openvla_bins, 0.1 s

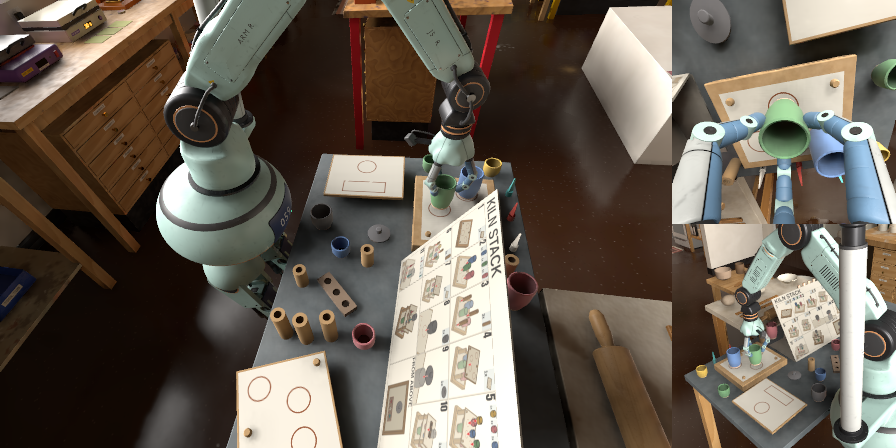R 260 -96 827, 9 64 76, 77 -52 36, 49, tips 0 -32 146, 28 16 146, -29 17 146. Base. Camera 705, -9 -64 -76

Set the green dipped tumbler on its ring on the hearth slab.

128 129 128 128 128 128 62 128 128 128 128 128 128 128 128 128 128 128 128
